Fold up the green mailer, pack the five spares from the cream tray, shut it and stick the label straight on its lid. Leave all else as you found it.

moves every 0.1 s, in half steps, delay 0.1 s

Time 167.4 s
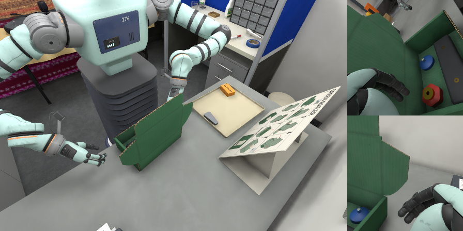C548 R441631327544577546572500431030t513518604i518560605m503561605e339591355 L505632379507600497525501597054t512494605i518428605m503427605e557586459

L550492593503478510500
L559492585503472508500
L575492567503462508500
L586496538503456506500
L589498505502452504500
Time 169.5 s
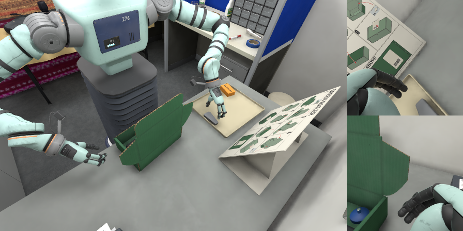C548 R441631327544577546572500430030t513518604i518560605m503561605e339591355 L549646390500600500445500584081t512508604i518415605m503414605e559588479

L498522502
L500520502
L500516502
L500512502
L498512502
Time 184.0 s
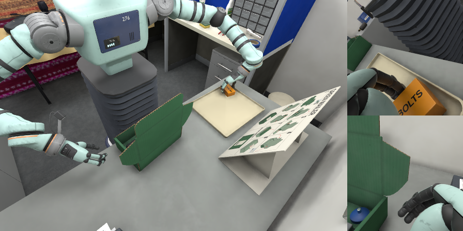C548 R441631327544577546572500430030t513518604i518560605m503561605e339591355 L579658442500600500592499539043t513490605i518434605m504434605e558583497

L498488500t502474494i499518496m500510497
L498470500
L498452500
L498440502
L496426500
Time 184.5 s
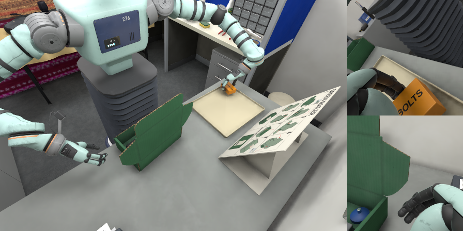C548 R441631327544577546572500431030t513518604i518560605m503561605e339591355 L579650442501600500592499539042t513489605i517435605m503434605e558578499

L494410497
L475414486500498500500
L445440469500494502500
L423464455498492502500
L414484448498492502500e500490500
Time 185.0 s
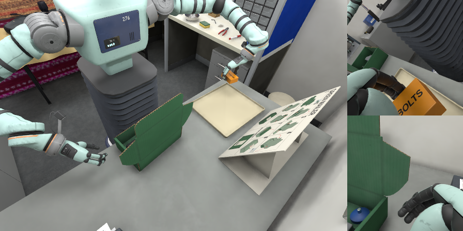C548 R441631327544577546572500431030t513518604i518560605m503561605e339591355 L571632437501600500591499542042t513489605i517435605m503434605e557568504

L410494447500490502500e503496492
L410498445500492500500
L410498445498492500500
L410496447498490502500
L410496447498490502500
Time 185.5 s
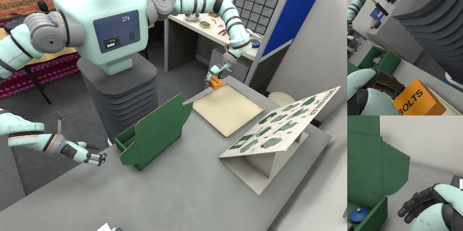C548 R441631327544577546572500431030t513518604i518560605m503561605e339591355 L546631422501600501587499549042t513489605i517435605m503434605e559570499

L408498447498492502500
L410498445498492500500t500474494m500509498
L412498441498490500500
L413498438498490502500
L415498436498490502500
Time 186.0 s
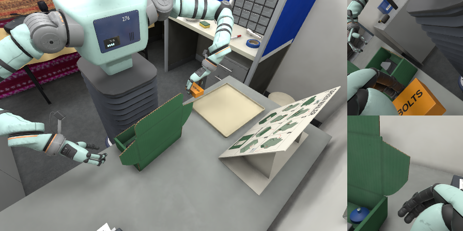C548 R441631327544577546572500430030t513518604i518560605m503561605e339591355 L522631406501600501582499557042t512489604i517435605m503434605e561577484

L419500434498490500500
L423502431498490500500
L424502427498490500500
L424502425498490500500
L426502427498488500500t503474494
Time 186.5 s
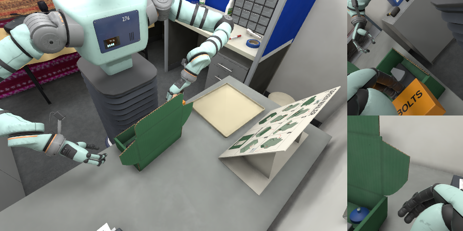C548 R441631327544577546572500430030t513518604i518560605m503561605e339590355 L501632386500600501577499564042t511489604i517435605m503434605e558584458

L428502427498488500500
L437516436498490500500
L453538454498494500500
L471554475498496500500
L489560493
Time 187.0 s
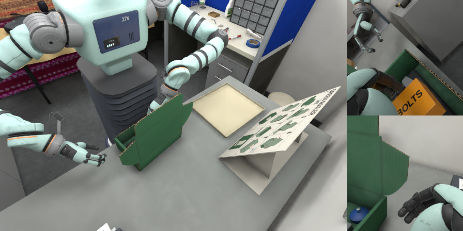C548 R441631327544577546572500430030t513518604i518560605m503561605e339590355 L485639370500600501571499570042t512489604i517435605m503434605e548591441

L498554502
L500540502
L500528502
L498522502
L498514502
